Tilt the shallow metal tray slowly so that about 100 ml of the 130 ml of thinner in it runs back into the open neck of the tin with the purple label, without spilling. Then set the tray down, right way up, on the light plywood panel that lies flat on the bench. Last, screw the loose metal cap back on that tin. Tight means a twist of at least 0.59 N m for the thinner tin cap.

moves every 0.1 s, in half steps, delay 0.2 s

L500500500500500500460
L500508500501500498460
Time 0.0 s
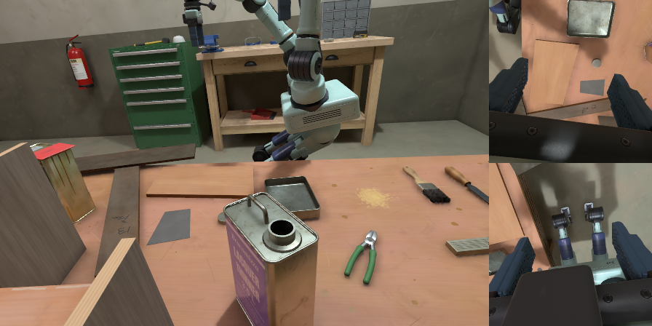C527 R446509565500600500510500600094e511467598 L524494450500600500491500400094e558451515

L500520500499500496460
L501548502498498491484
L501576502498496485500
L503604505498496479500
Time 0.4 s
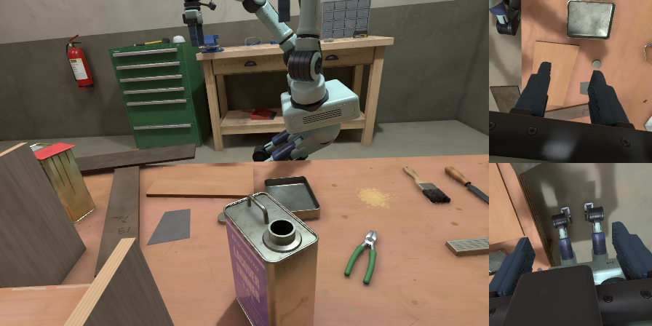C527 R446509565500600500510500600094e511467598 L524495450501600500491500400039e558451515

L503620505499496475500
L503630505499496473500e468498489
L503632505499494473500e458498480
L502634507497494472500
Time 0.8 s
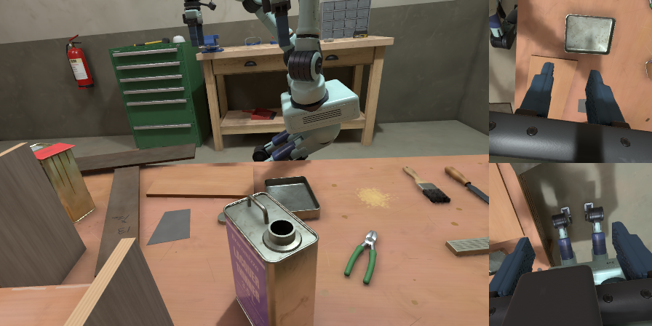C527 R446509565500600500510500600094e511467598 L525512451513599499493500400039e557451515

L502634507497496472500
L502634507497496472500
L502632507499496475500
L502632507499496475500
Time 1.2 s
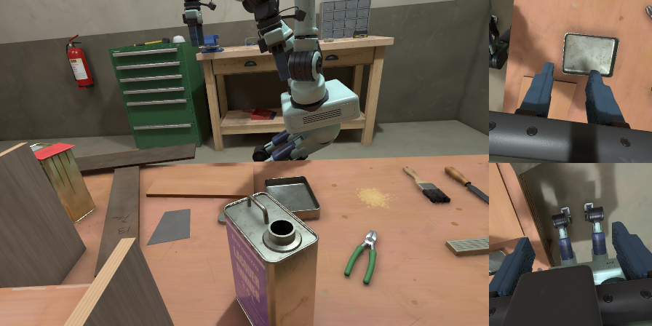C527 R446509565500600500510500600094e512467598 L525534452529596499496500400039e549451510

L502632507499496475500
L502632507499494473500
L502632507499494473500
L502632507499494473500
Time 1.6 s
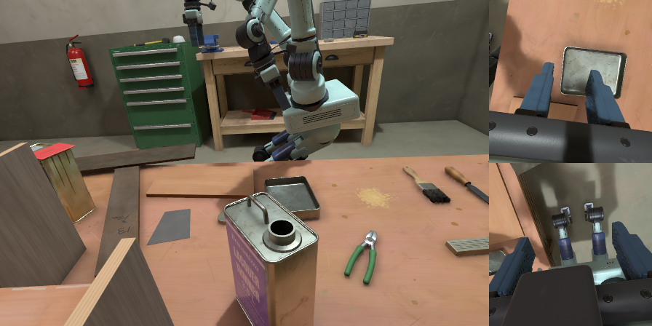C527 R446509565500600500510500600094e512467598 L526556453543590499499500400039e539453497

L500630506501496473500
L501628504501496475500
L503622505501496475500
L503602505499496481500e442596419
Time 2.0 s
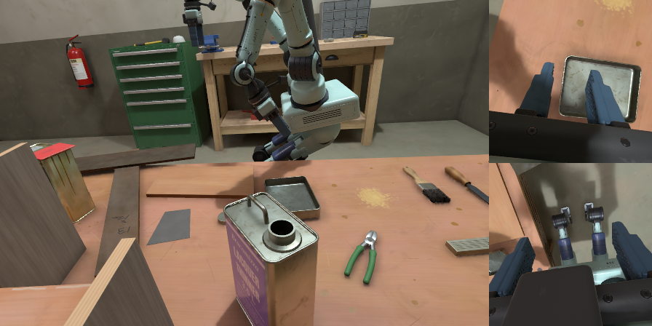C527 R446509565500600500510500600094e512467598 L526575453556583501502500400039e526464477

L503576503500498485500
L502546501
L500522500499500496500
hold
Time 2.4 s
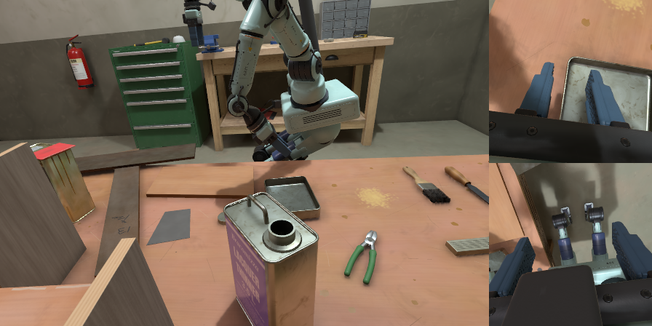C527 R446509565500600500510500600094e512467598 L526594454566575503504500400039e515480462

hold
hold
L500516500
L500534500
L498566499
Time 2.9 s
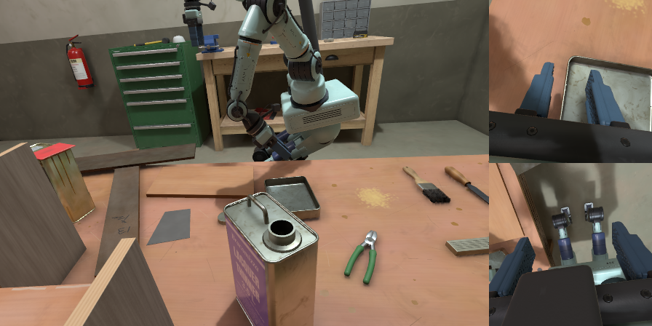C527 R446509565500600500510500600094e511467598 L526596454567574503504500400039e514483460

L498590499
L498600499
L498596499
L500578500
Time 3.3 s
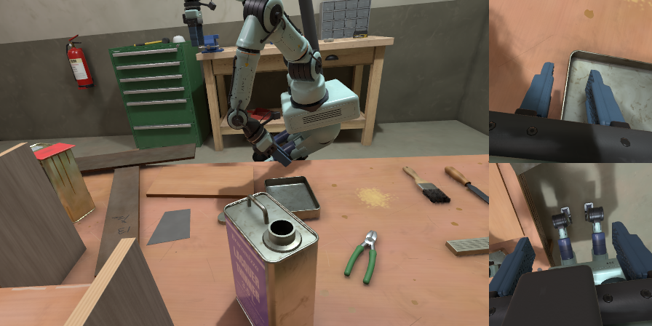C527 R446509565500600500510500600094e512467598 L526604454567574503504500400039e510490457

L500556500
L500532500
hold
hold
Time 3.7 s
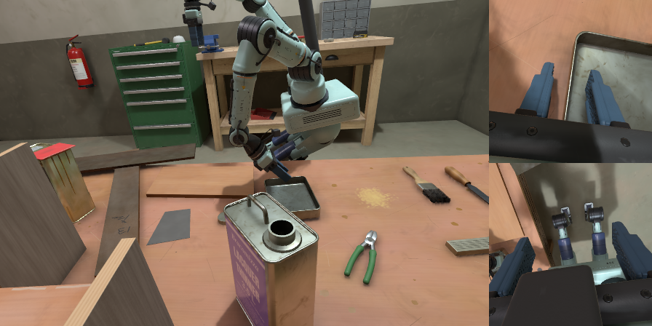C527 R446509565500600500510500600094e512467598 L526618454567574503504500400039e505502453

L500502500500500500461
hold
hold
hold
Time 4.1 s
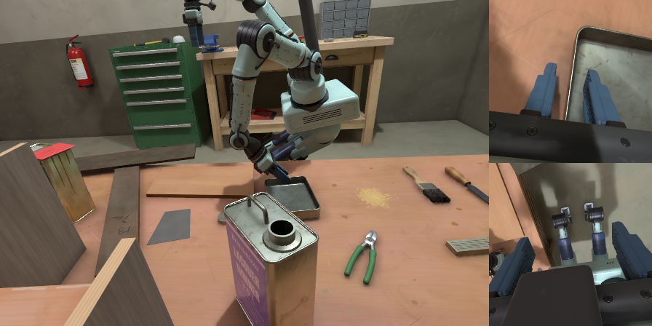C527 R446509565500600500510500600094e511467598 L526620454567574503504500400034e505504452

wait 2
L500494500
L500486500
L500470500
L503456497
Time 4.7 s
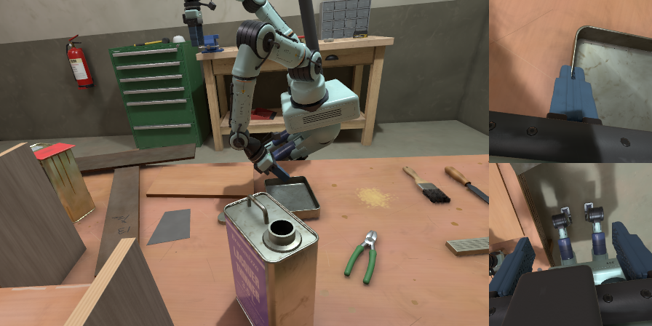C527 R446509565500600500510500600094e511467598 L526620454567574503504500400003e505504452

L506438487
L511424476e536434512
L519414462
L527412449
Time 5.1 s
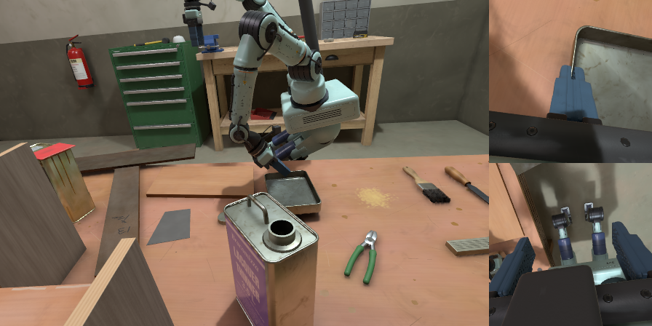C527 R446509565500600500510500600094e511467598 L526613453567574503504501400003e507498454

L532414438
L536418431
L538422426
L541426422498502499500
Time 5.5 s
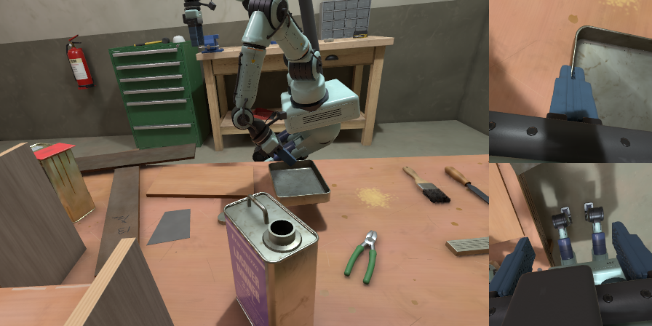C527 R446509565500600500510500600094e511467598 L531599445567574504504501400003e515487456

L542428418498506499500
L542432416498514499500
L543434415496520499500
L544434413496526499500
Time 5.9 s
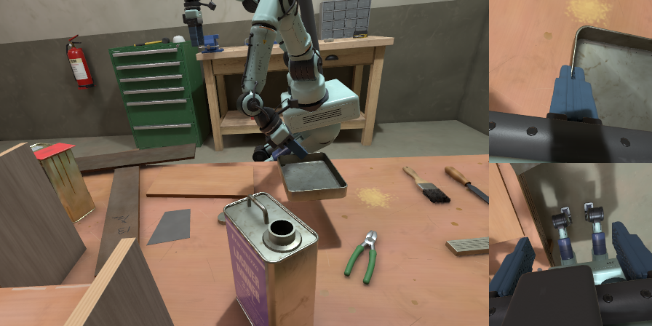C527 R446509565500600500510500600094e512467598 L536588434567575503503501400003e521479459

L542434410496530499500
L542434410498532499500
L543436408498532499500
L542436410496532499500
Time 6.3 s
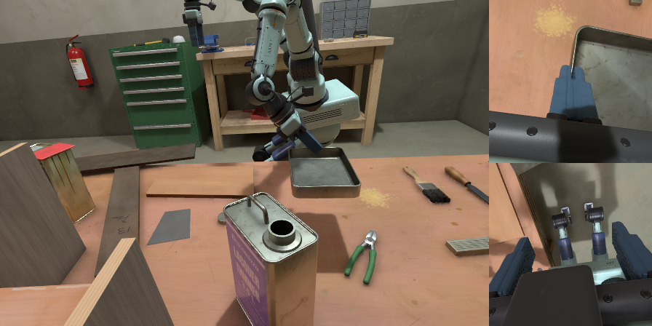C527 R446509565500600500510500600094e512467598 L544576418566575492488501401003e526473462

L542436410496532499500
L542436410496532501500
L539438407498532501500
L538440405496532501500
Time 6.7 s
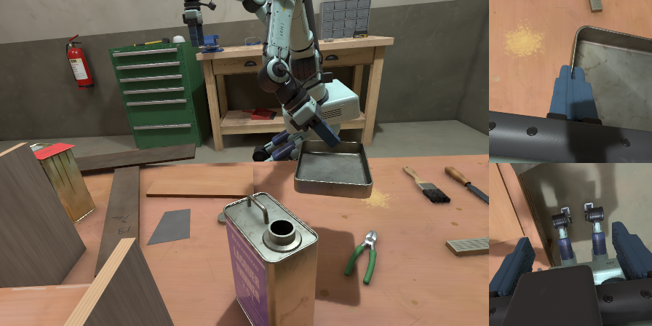C527 R446509565500600500510500600094e512467598 L551566403564574480470501405003e529470465

L532444401496532499500
L529448398496532499500
L524454394498532499500
L520460391498532501500
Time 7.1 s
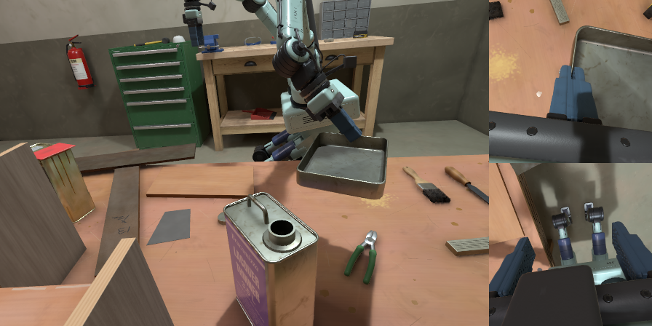C527 R446509565500600500510500600094e512467598 L557557387559575469453500412003e532469466

L513468389498534501500e525526463
L506474385496534501500
L497484385496532501500
L489492385496530501500
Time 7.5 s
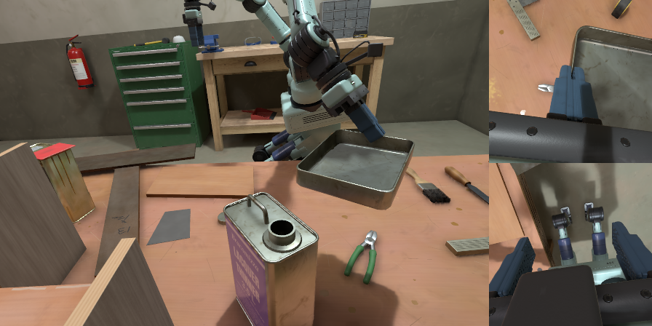C527 R446509565500600500510500600094e512467598 L560551372553575460439500421003e534472461

L483502393498526501500
L481508405498520501500
L479512421497514503500
L481512436
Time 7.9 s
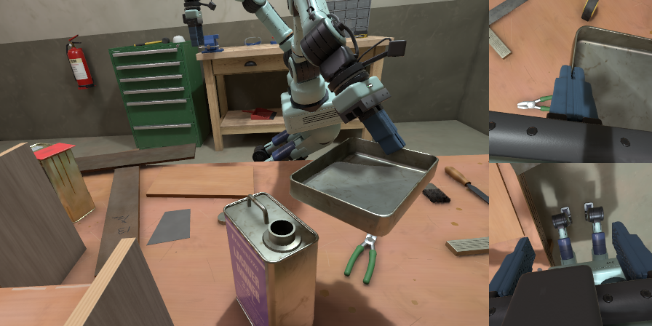C527 R446509565500600500510500600094e511467598 L559549353545574451426500433003e538480452

L484510454498506501500
L488506470
L494502484
hold
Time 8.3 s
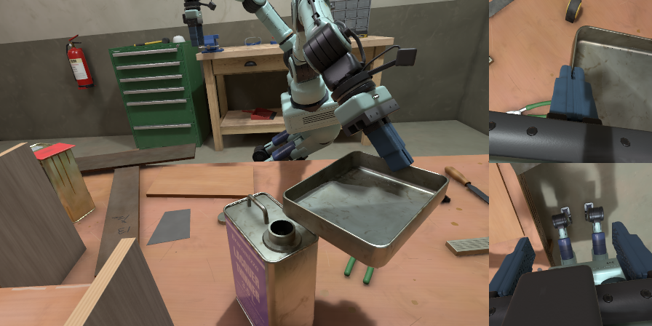C527 R446509565500600500510500600094e511467598 L556551341542574448422500437003e540490444

L499500498497500503500
hold
hold
hold
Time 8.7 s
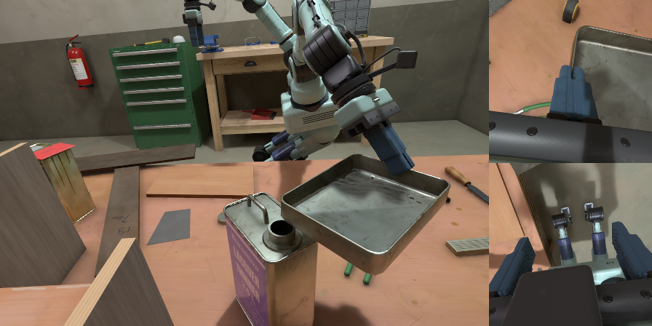C527 R446509565500600500510500600094e511467598 L556552339541574447421499438003e540492443

hold
hold
hold
hold
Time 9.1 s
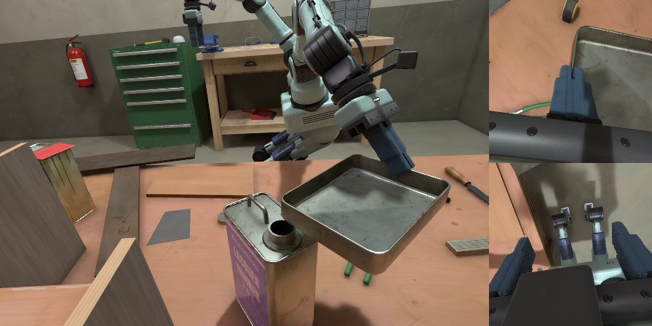C527 R446509565500600500510500600094e511467598 L556552339541574447422499438003e540492443

hold
hold
hold
hold
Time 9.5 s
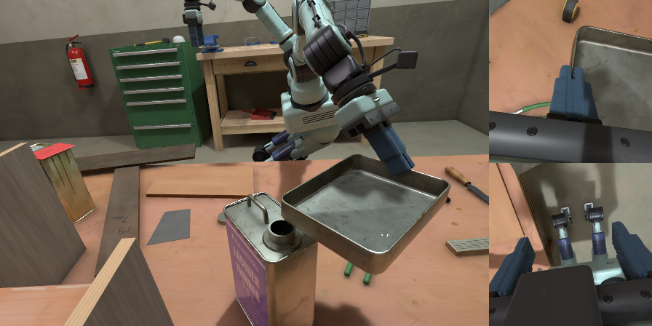C527 R446509565500600500510500600094e511467598 L556552339541574447422499438003e540492443

hold
L500498500
hold
hold
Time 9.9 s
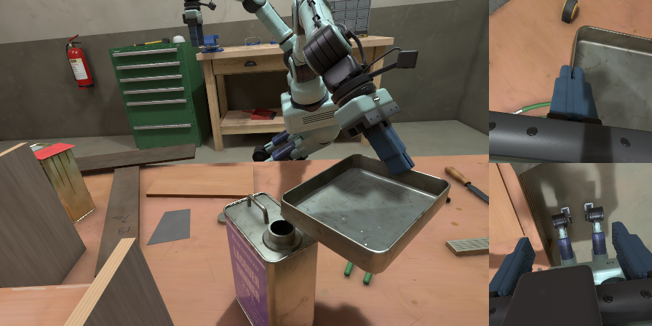C527 R446509565500600500510500600094e511467598 L556552339541574447422499438003e540492443

hold
hold
hold
hold
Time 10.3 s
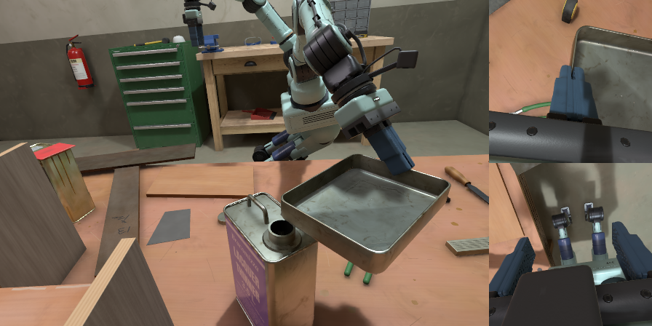C527 R446509565500600500510500600094e511467598 L556552339541574447422499438003e540492443

hold
hold
hold
hold
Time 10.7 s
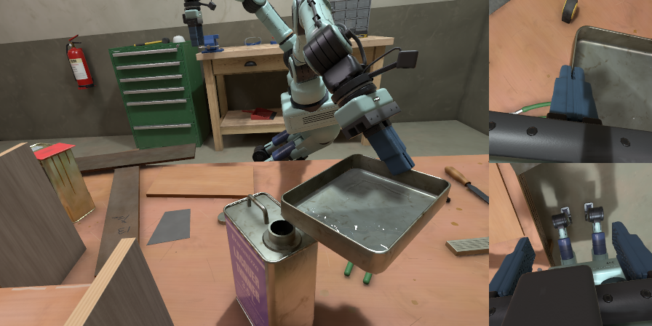C527 R446509565500600500510500600094e511467598 L556552339541574447421499438003e540492443

hold
hold
hold
hold
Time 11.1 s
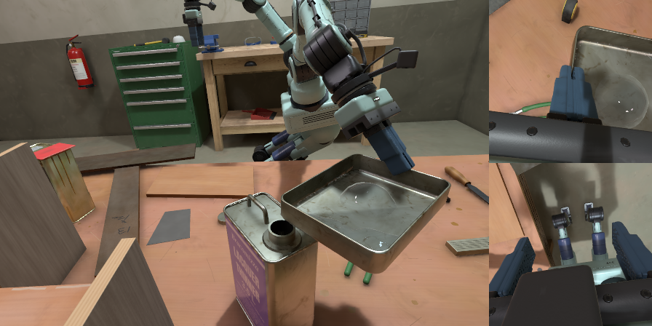C527 R446509565500600500510500600094e511467598 L556552339541574447421499438003e540492443

hold
hold
hold
hold
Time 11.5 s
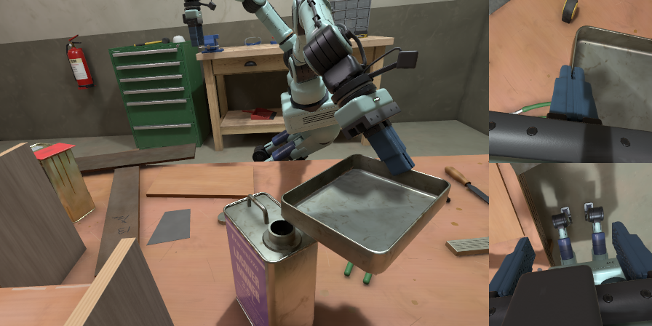C527 R446509565500600500510500600094e511467598 L556552339541574447422499438003e540492443

hold
L499494498
L497492495498498499500
L497488495497498497500
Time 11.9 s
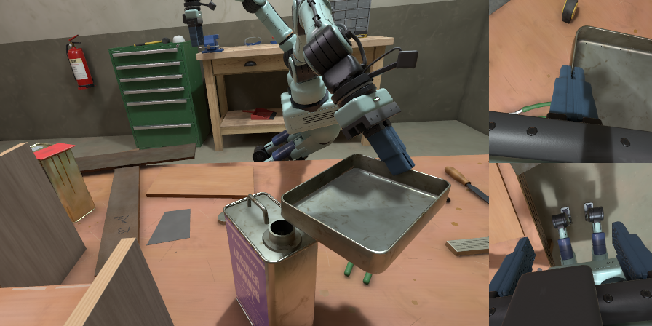C527 R446509565500600500510500600094e511467598 L556552339541574447422499438003e540492443

L497486495497498495500
L499482498496500491500
L498480499497500489500
L498478499497500489500
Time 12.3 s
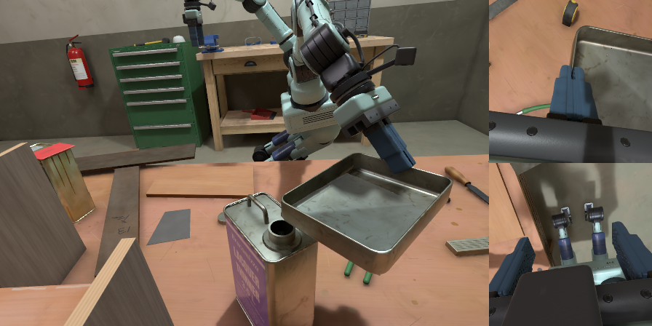C527 R446509565500600500510500600094e511467598 L555551339543573447422500437003e540493443

L498478499498500487500
L498478499496500486500
L496478501496500486500
L496476501496500486500
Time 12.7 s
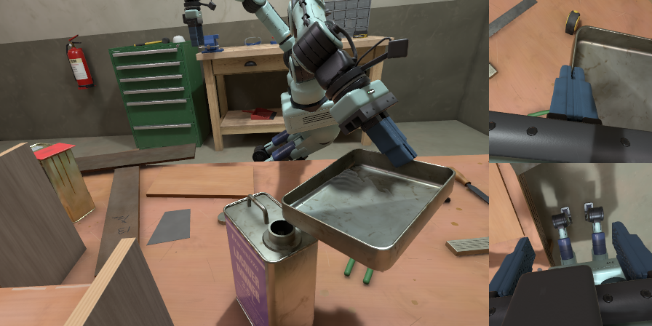C527 R446509565500600500510500600094e511467598 L555547338549569446422506437003e538493443

L494478500498502487500
L496478501498500487500
L496482501498500487500
L496482501497500489500
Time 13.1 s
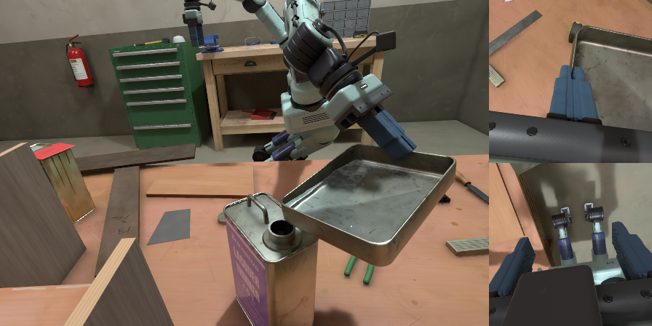C527 R446509565500600500510500600094e511467598 L555544339554564445423512437003e535493443

L496486501498500491500
L496488499498500493500
L496490499497500495500
L498492499
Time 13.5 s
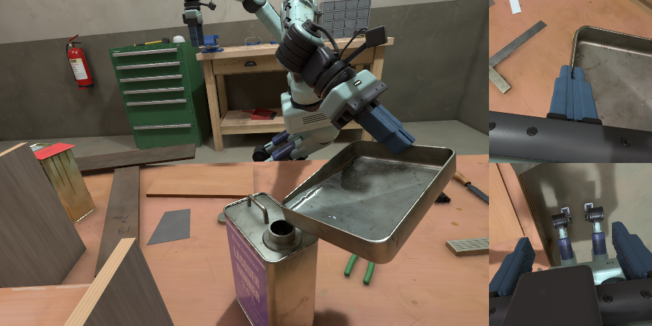C527 R446509565500600500510500600094e511467598 L554541339558560445424516437003e533493444

hold
L500494500498500499500
hold
hold
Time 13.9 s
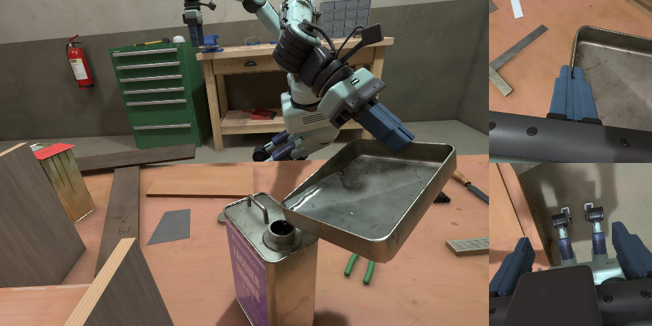C527 R446509565500600500510500600094e511467598 L554540339560558445424518437003e532494444

L498498499
L498496501500500500500
hold
L498496501498500499500
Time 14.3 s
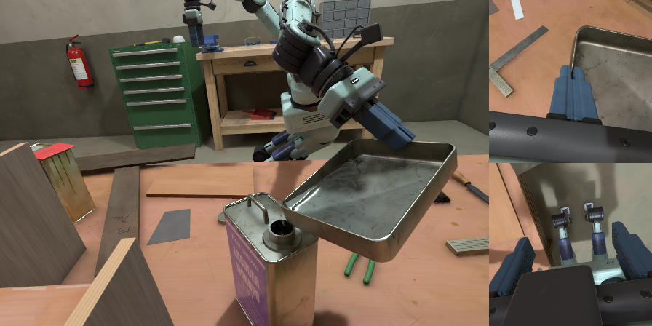C527 R446509565500600500510500600094e511467598 L554540339560557445425519437003e532494444

hold
hold
L498496499498500499500
hold
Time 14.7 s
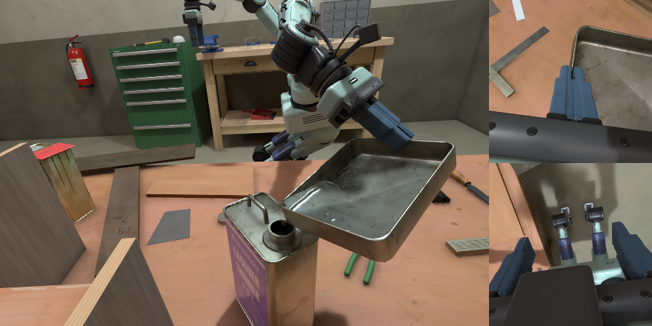C527 R446509565500600500510500600094e511467598 L553540339561557445425519437003e532494444

L498496499
L500496500
L500496500
L500496500498500499500
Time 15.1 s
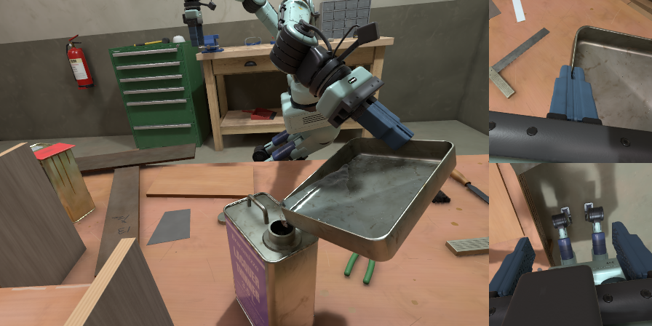C527 R446509565500600500510500600094e511467598 L553539339561556445425520437003e532494444

L500496500
L498496499
L498496499
L498496499498500499500
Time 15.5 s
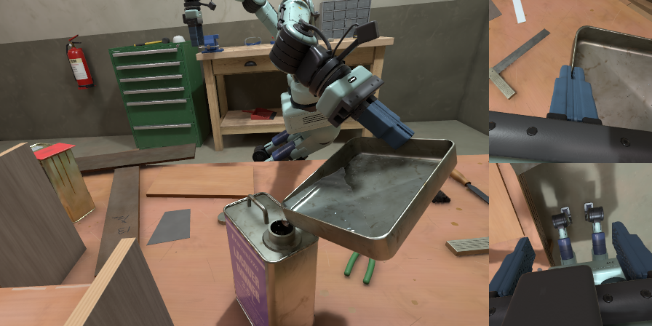C527 R446509565500600500510500600094e511467598 L553539339562555444425520437003e532494444

L498496499
hold
L498496499498500499500
L499494502
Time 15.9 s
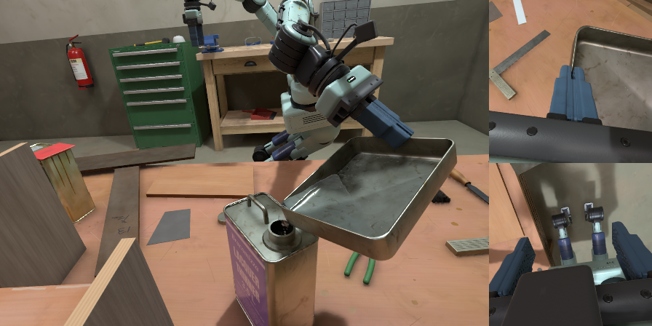C527 R446509565500600500510500600094e511467598 L553539339562555444425521437003e531494444

hold
L498494501500500500500
L498496499
L498496499499500498500
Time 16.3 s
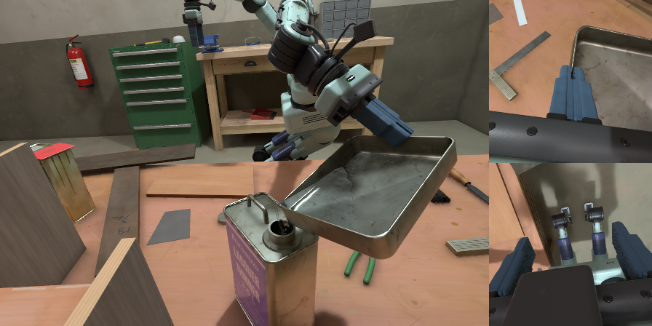C527 R446509565500600500510500600094e511467598 L553538339563554444425521437003e531494444

hold
hold
hold
hold
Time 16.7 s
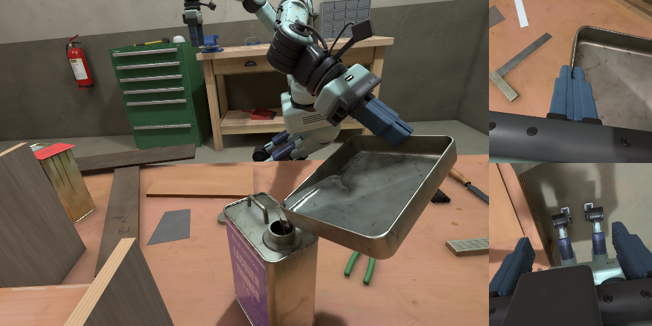C527 R446509565500600500510500600094e511467598 L553538339564553444426523437003e531494444

hold
L498496499
hold
L498496499498500499500
